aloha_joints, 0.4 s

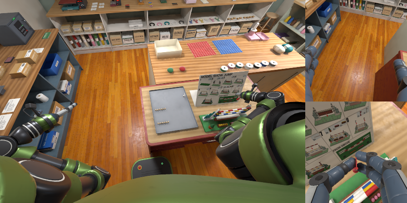R joints 64 26 78 49 -94 50, 464 -730 249, 50 -38 -78, -52 -85 8, 0, tips 0 -7 145, 12 7 146, -12 6 146. L joints 56 -1 146 76 -112 76, 420 399 459, 81 14 -58, 17 -98 0, 126, tips 0 75 145, 12 -74 147, -12 -74 147. Torso joints 823. Base. Camera 100 -12 954, 51 -8 -86, -16 -99 0
[0.981, -0.016, 2.540, 1.320, -1.955, 1.321, 1.00, 0.000, 0.075, 0.145, 0.012, -0.074, 0.147, -0.012, -0.074, 0.147, 1.119, 0.446, 1.368, 0.863, -1.645, 0.873, 0.00, 0.000, -0.007, 0.145, 0.012, 0.007, 0.146, -0.012, 0.006, 0.146, 0.823, 0.000, 0.000, 0.000]

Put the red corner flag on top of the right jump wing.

[0.980, -0.015, 2.539, 1.319, -1.955, 1.321, 1.00, 0.000, 0.075, 0.145, 0.012, -0.074, 0.147, -0.012, -0.074, 0.147, 1.252, 0.667, 1.026, 0.865, -1.710, 0.669, 0.00, 0.000, 0.001, 0.141, 0.012, -0.002, 0.142, -0.012, -0.003, 0.143, 0.823, 0.000, 0.000, 0.000]
